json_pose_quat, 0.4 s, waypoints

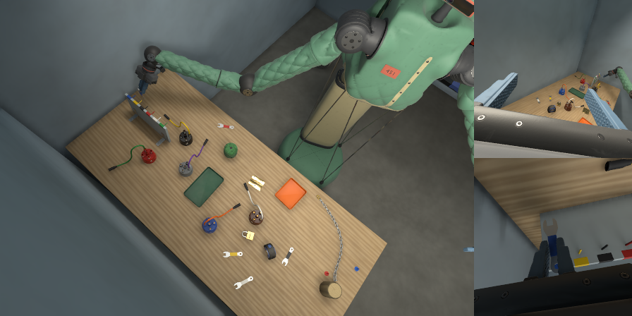R 340 -1140 942, 56 -24 -80, 38 92 -1, 13. L 842 261 1396, 28 -96 -7, -96 -27 -6, 110. Camera 1075 -486 2239, -38 -4 -93, -30 95 8
{"right": {"position": [0.340, -1.140, 0.942], "rotation": [0.313, 0.184, 0.930, -0.066], "gripper": 0.013}, "left": {"position": [0.842, 0.261, 1.396], "rotation": [0.391, 0.571, -0.459, 0.557], "gripper": 0.110}}

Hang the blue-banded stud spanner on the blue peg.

{"right": {"position": [0.347, -1.148, 0.920], "rotation": [0.313, 0.191, 0.928, -0.064], "gripper": 0.000}, "left": {"position": [0.842, 0.262, 1.396], "rotation": [0.392, 0.570, -0.458, 0.558]}}
